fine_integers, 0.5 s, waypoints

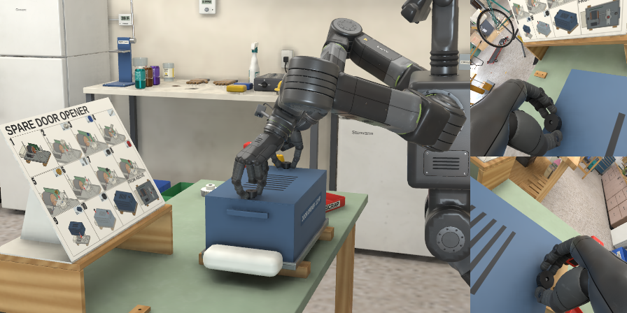R 398 -81 199, 0 0 -100, 99 -13 0, 25, tips 16 26 125, 24 67 125, 6 67 125, -9 42 56, -22 42 51. L 421 219 199, 0 0 -100, -66 -75 0, 26, tips 16 -26 124, 25 -67 125, 7 -68 125, -10 -43 56, -22 -42 51. Base. Camera 59 1720 630, 25 -94 -22, -97 -26 0
39760,-8107,19870,23583,20734,56,2549,1612,2626,12460,2440,6674,12527,638,6677,12464,-950,4158,5632,-2193,4183,5127,42112,21856,19931,29393,-11052,-29,2608,1632,-2639,12420,2463,-6680,12509,685,-6813,12500,-974,-4263,5597,-2197,-4163,5066,0,0,0

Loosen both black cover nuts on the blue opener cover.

39812,-8259,19817,25763,17986,45,3463,1485,2168,12443,2431,7108,12521,638,7133,12464,-947,4034,6264,-2107,3853,5797,42112,21774,19944,27917,-14386,-76,3423,1479,-2227,12368,2363,-7117,12507,681,-7210,12498,-968,-4034,6197,-2070,-3882,5869,0,-6,5
